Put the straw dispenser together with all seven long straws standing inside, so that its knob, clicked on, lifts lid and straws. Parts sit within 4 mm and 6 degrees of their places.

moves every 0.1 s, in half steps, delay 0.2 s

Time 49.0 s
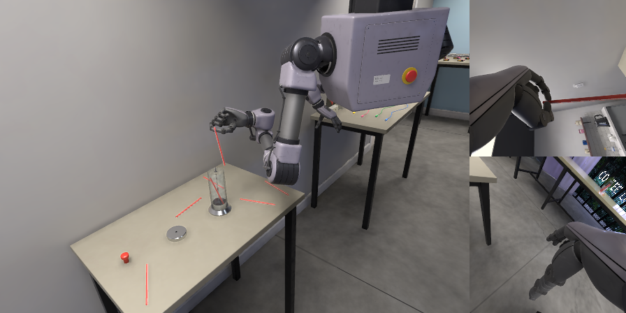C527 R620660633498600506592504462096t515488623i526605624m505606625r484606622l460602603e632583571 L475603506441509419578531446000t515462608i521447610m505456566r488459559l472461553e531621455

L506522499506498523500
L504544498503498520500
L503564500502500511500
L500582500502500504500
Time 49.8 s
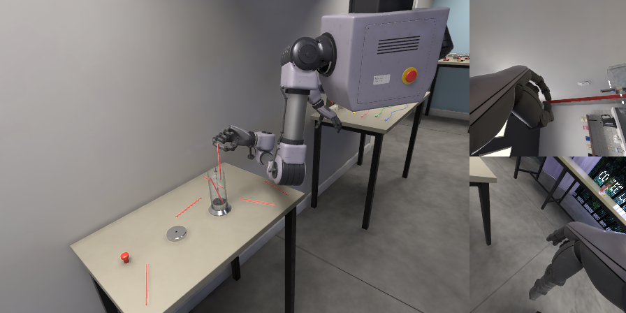C527 R620660633498600506592504462096t515488623i526605624m505606625r484606622l460602603e632583571 L476622506441501419572547449000t515462608i521447610m505456566r488459559l472461553e536622455

L500566500t501498500i500503498
L500544500t500499500i500501499
L500526500t500501500i500499500
L500512500
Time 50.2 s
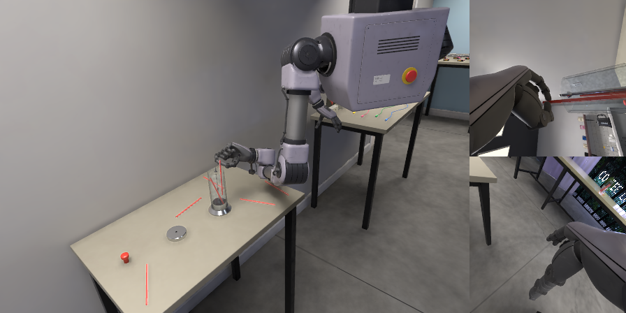C527 R620660633498600506592504462096t515488623i526605624m505606625r484606622l460602603e632583571 L476639506441501419572547448000t515462608i521447610m505456566r488459559l472461553e539623459

L500504500t500501500i500499500
Lt500501500i500499500
Lt500503500i500497500
Lt500504500i500496500
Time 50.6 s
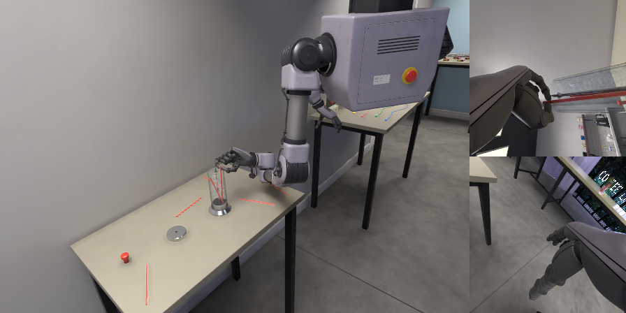C527 R620660633498600506592504462096t515488623i526605624m505606625r484606622l460602603e632583571 L476643506441501419572547449000t515464608i521446610m505456566r488459559l472461553e540623460

Li500495500m500500503r500501503l500501502
Lt500501500m500500506r500501505l500501504
Lt501500500m500500506r500501505l500501504
Lm500500505r500500504l500501504
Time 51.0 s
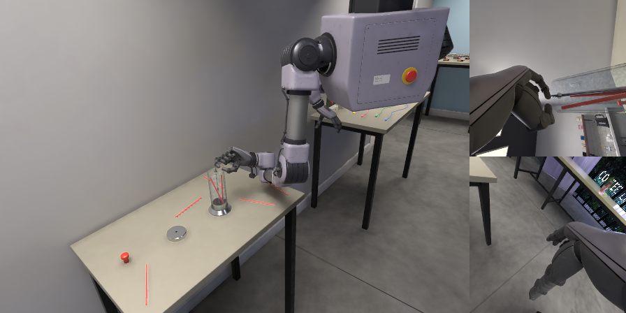C527 R620660633498600506592504462096t515488623i526605624m505606625r484606622l460602603e632583571 L476643506441502419572547449004t515467608i522441610m505456568r489459560l473461554e540623460

hold
L500498500t500501500i500499500r500500502
L500492500t500502500i500498500m500500501
L502484501502500501500
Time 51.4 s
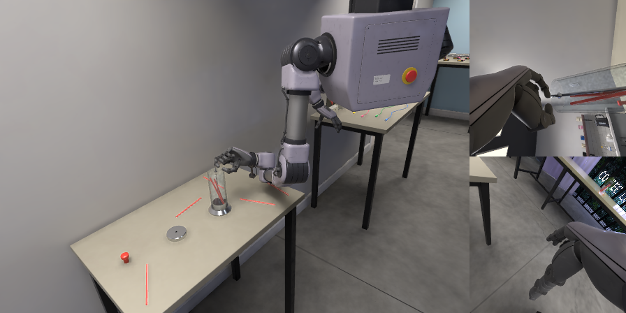C527 R620660633498600506592504462096t515488623i526605624m505606625r484606622l460602603e632583571 L476643506441502419572547449004t515467608i522440610m505457573r489460565l473462559e540623460

L507478507507498500500t500501500
L511476515514496498500
L517484524522494496500
L521494529528492495500
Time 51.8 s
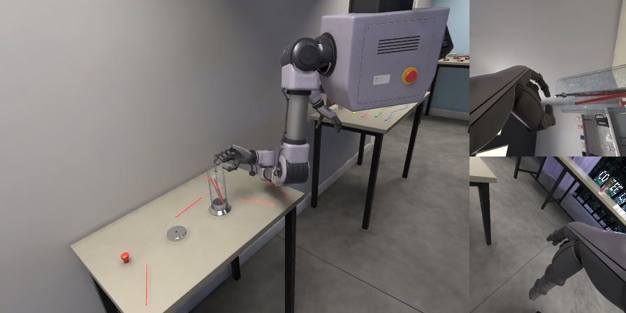C527 R620660633498600506592504462096t515488623i526605624m505606625r484606622l460602603e632583571 L477640506442503419572548450006t515469608i522438610m505457574r489460566l473462559e540623459

L517506531533492494500
L513512534536492494500
L509518533536492494500
L505524531536492494500
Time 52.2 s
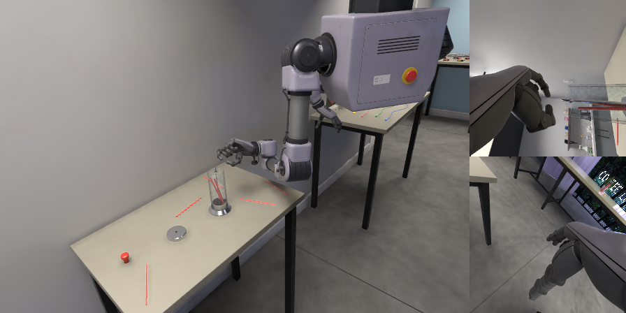C527 R620660633498600506592504462096t515488623i526605624m505606625r484606622l460602603e632583571 L481639513447525419577555467007t515469608i522438610m505457574r489460566l473462559e544625468

L501526530536490494500
L498528530536490494500
L497530529533490494500
L495532528533488494500
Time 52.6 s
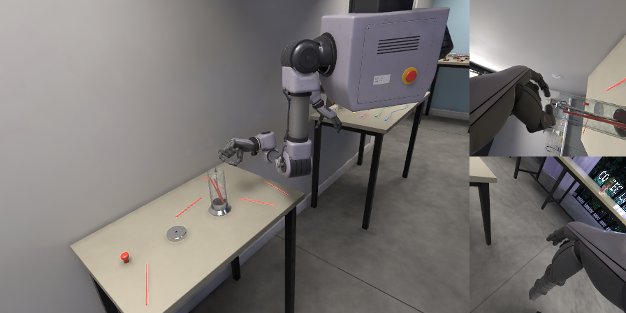C527 R620660633498600506592504462096t515488623i526605624m505606625r484606622l460602603e632583571 L482645520454549426581557488007t515469608i522438610m505457574r489460566l473462559e545626477

L494532530536486494500
L492532529536486494500
L492534526533486494500
L492536526532484496500
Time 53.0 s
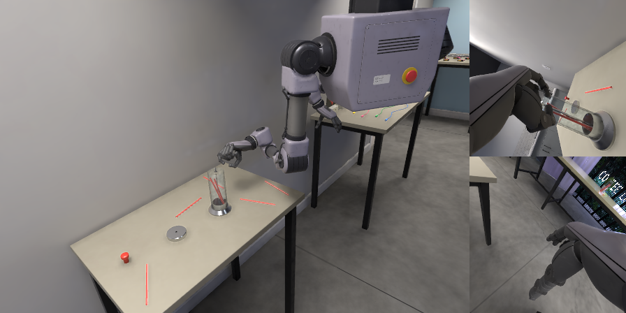C527 R620660633498600506592504462096t515488623i526605624m505606625r484606622l460602603e632583571 L481653527463569437584554510007t515469608i522438610m505457574r489460566l473462559e543625483

L490534528532482496500
L490536525532480496500
L488536524531478495500
L489536522531478495500
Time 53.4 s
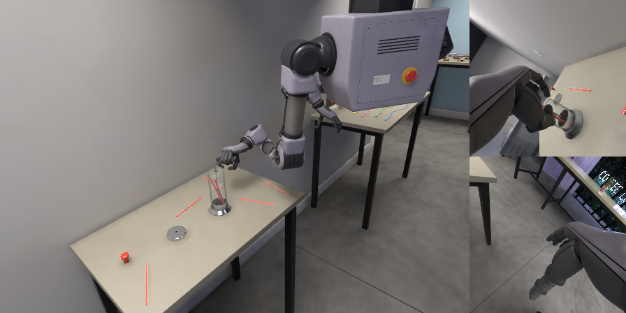C527 R620660633498600506592504462096t515488623i526605624m505606625r484606622l460602603e632583571 L480662533473583452582546533007t515469608i522438610m505457574r489460566l473462559e540625489

L489534522531476495500
L489534519528474495500
L490534518526474494500
L490534518526472494500
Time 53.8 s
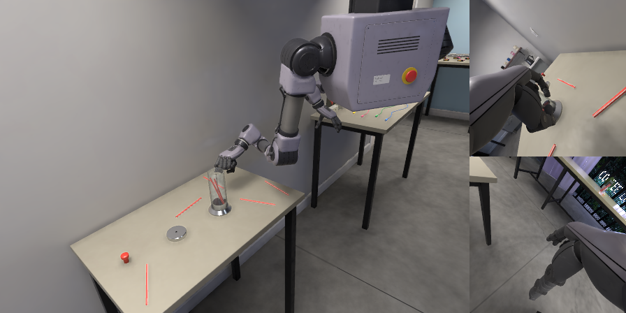C527 R620660633498600506592504462096t515488623i526605624m505606625r484606622l460602603e632583571 L478670538483593468576533556007t515469608i522438610m505457574r489460566l473462559e536623494

L491534513523472494500
L491532513522472496500
L491532513521470495500
L491530513520468492500
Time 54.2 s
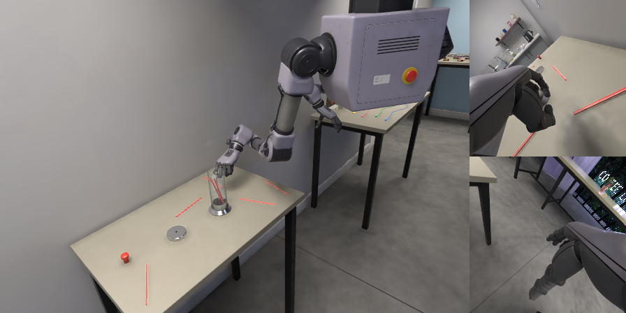C527 R620660633498600506592504462096t515488623i526605624m505606625r484606622l460602603e632583571 L476677542491598482565520574007t515469608i522438610m505457574r489460566l473462559e532622497

L490526510517472493500
L493522507515476496500
L497516505510484497500
L498508503507492497500
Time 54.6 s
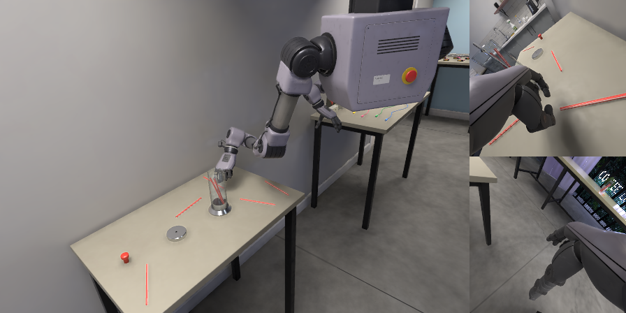C527 R620660633498600506592504462096t515488623i526605624m505606625r484606622l460602603e632583571 L474683545498600495547506588007t515469608i522438610m505457574r489460566l473462559e527620501

hold
hold
L500500500
hold
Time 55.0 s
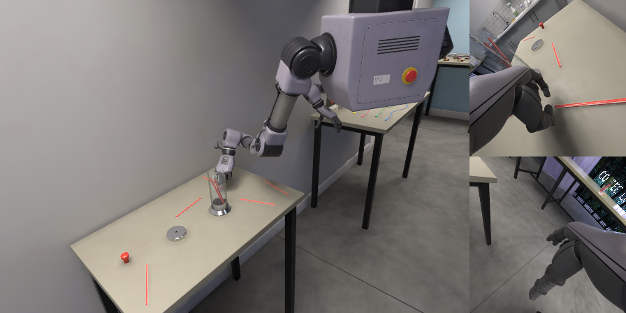C527 R620660633498600506592504462096t515488623i526605624m505606625r484606622l460602603e632583571 L474686546500600500540500592007t515469608i522438610m505457574r489460566l473462559e525619502

hold
L498510503
L495522507
L493532510
L493536507t500498500i500502500
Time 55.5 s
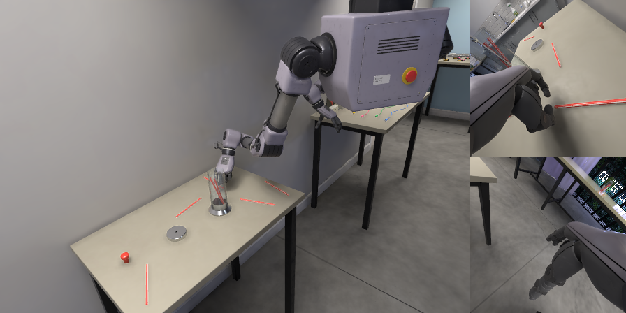C527 R620660633498600506592504462096t515488623i526605624m505606625r484606622l460602603e632583571 L473687546500600500540500592007t515469608i522438610m505457574r489460566l473462559e525619503

L495532504t500494500i499505500
L500520500t500495500
L500508500t500496500i499505500
L500504500t500498500i499505500
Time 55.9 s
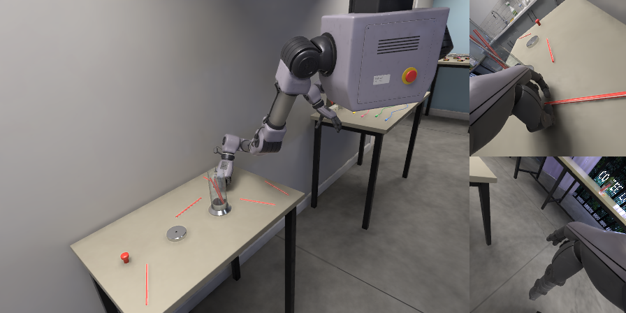C527 R620660633498600506592504462096t515488623i526605624m505606625r484606622l460602603e632583571 L472694548500600500540500592002t515466608i522441610m505457574r489460566l473462559e525617508

Lt500498500i500505500
Lt500501500i500500501
Lt501500499i500501499m500500499r500500499
Lt501499499i500501499m500500497r500500497l500500498
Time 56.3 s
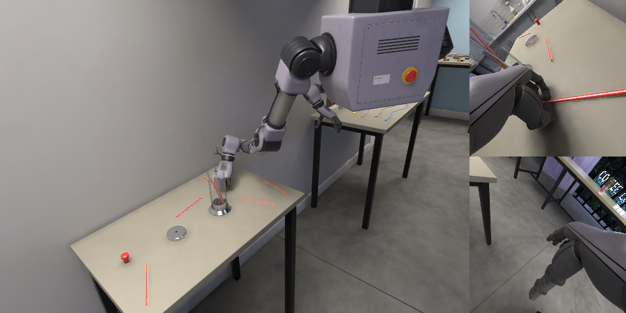C527 R620660633498600506592504462096t515488623i526605624m505606625r484606622l460602603e632583571 L472694548500600500540500592000t515463608i521446609m505457574r489460566l473462559e525617508

Lt501497499i500503499
L503502500m500500497r500500497l500500497
Lm500500497r500500497
Lm500500497l500500498
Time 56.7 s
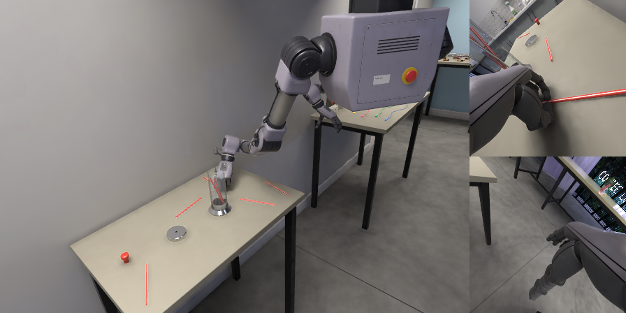C527 R620660633498600506592504462096t515488623i526605624m505606625r484606622l460602603e632583571 L472695548500600500540500592000t516463607i521447609m505457572r489460563l473462557e525617508

Lm500500497r500499497l500499498
L503496500
L502486497497504500500
L500474493494510501500
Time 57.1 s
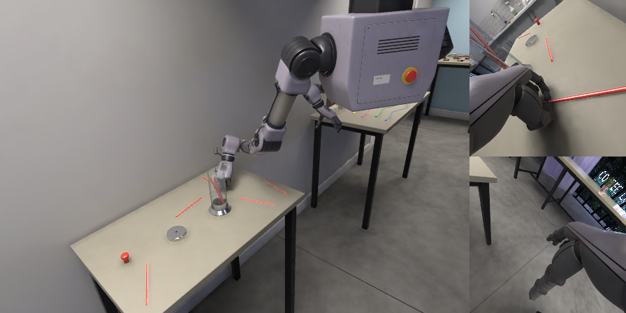C527 R620660633498600506592504462096t515488623i526605624m505606625r484606622l460602603e632583571 L472694548500600500540500592000t516463608i521447609m505456568r489459561l473462555e525617508

L499466492490516503500
L498462489485522504500t500497499m500499499l500499499
L500460486482528505500
L501460484479530505500
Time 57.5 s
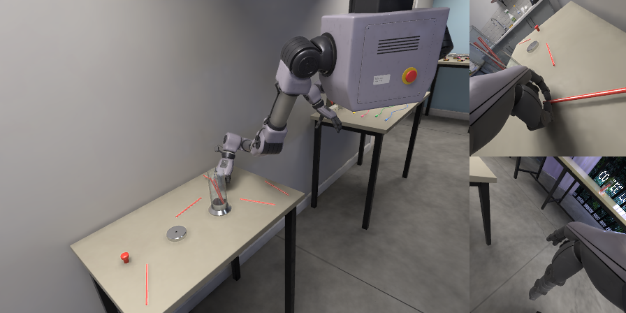C527 R620660633498600506592504462096t515488623i526605624m505606625r484606622l460602603e632583571 L472689546498600496546504589000t516463608i521447609m505457567r488459559l473461554e526618505

L501458481477530506500
L501454484477530506500
L503452485477530506500
L506448485477530506500
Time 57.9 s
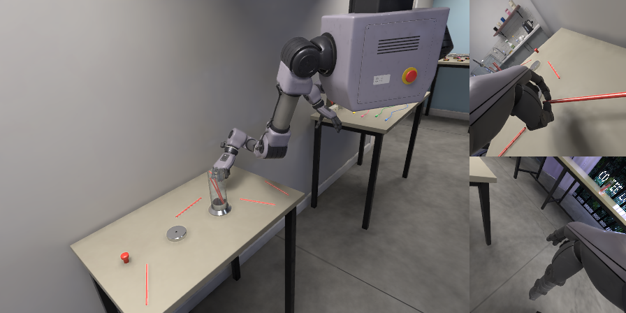C527 R620660633498600506592504462096t515488623i526605624m505606625r484606622l460602603e632583571 L472679542492598480565520573000t515463608i521447609m505456567r488459559l472461554e530621498

L507444483475528504500
L508442481472528505500
L508440481472526505500
L509438480472526502500
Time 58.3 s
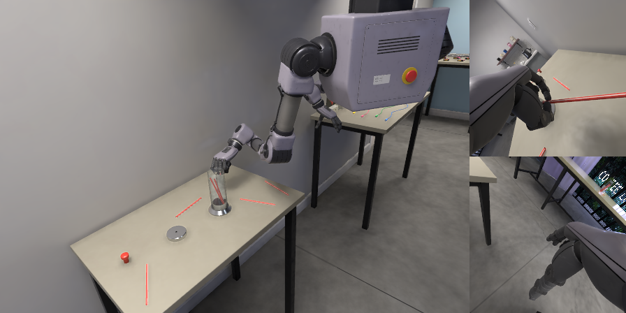C527 R620660633498600506592504462096t515488623i526605624m505606625r484606622l460602603e632583571 L473669539484593468577532555000t515463608i521447609m505456567r488459559l472461553e533623494

L511436478472526502500
L512434476469524503500
L512434476469522503500
L510434475469522503500
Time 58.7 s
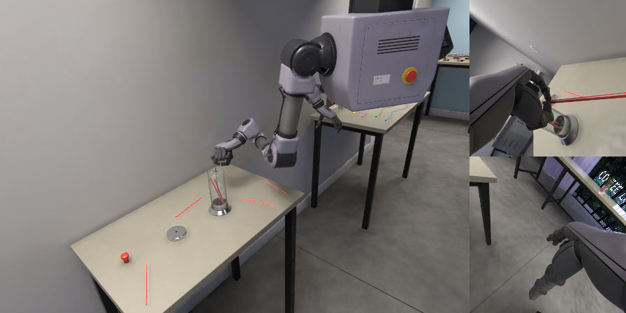C527 R620660633498600506592504462096t515488623i526605624m505606625r484606622l460602603e632583571 L475653533472583452585544528000t515463608i521447609m505456567r488459559l472461553e537625486

L508434474467520501500
L507432473466520500500
L507432473466520500500
L505436472467518501500i500504498
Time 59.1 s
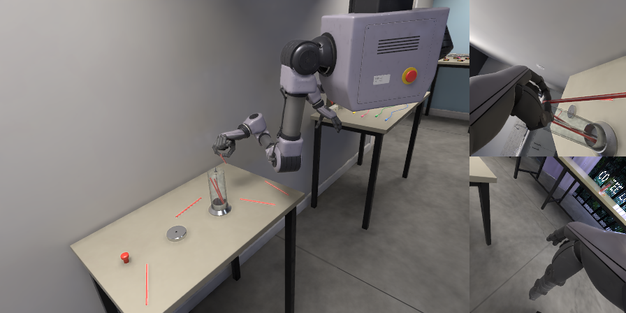C527 R620660633498600506592504462096t515488623i526605624m505606625r484606622l460602603e632583571 L476640528464572441587549506000t515463608i521447609m505456567r488459559l472461553e538625481

L503438471464516502500
L501440471464516502500
L500442473464514502500
L499444470463514504500
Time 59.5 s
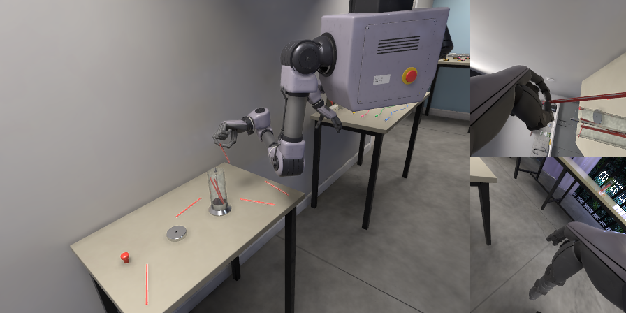C527 R620660633498600506592504462096t515488623i526605624m505606625r484606622l460602603e632583571 L477623521454553429586547479000t515463608i521447609m505456567r488459559l472461553e539625472

L497448469463512504500
L496456468463510504500
L493460468464508506500
L493468468467506506500
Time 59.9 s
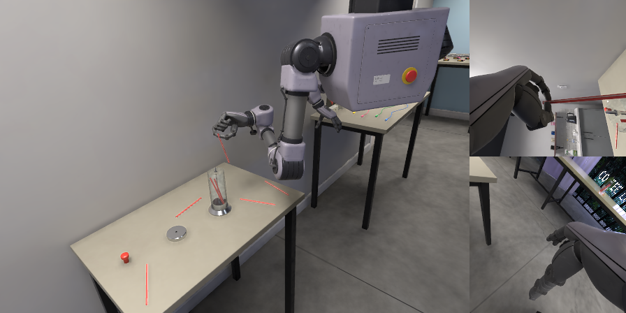C527 R620660633498600506592504462096t515488623i526605624m505606625r484606622l460602603e632583571 L477611514445532423582540459000t515463608i521447609m505456567r488459559l472461553e536624464

L493476471472504505500
L495486479480502503500
L498492486490500503500
L499498494496498502500
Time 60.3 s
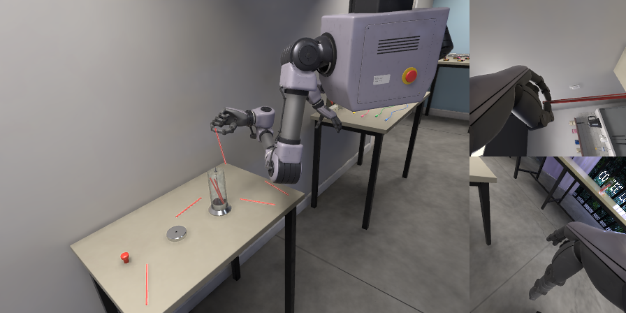C527 R620660633498600506592504462096t515488623i526605624m505606625r484606622l460602603e632583571 L475604508441513420579533448000t515463608i521447609m505456567r488459559l472461553e533622457

L500500497
L500500500
hold
hold
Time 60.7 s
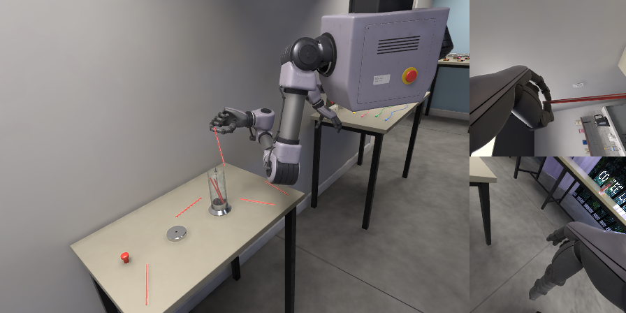C527 R620660633498600506592504462096t515488623i526605624m505606625r484606622l460602603e632583571 L475603506442509419578531447000t515463608i521447609m505456567r488459559l472461553e531621455

L500502500501500506500
L503504500502500511500
L504512501505500518500
L504524501508500520500
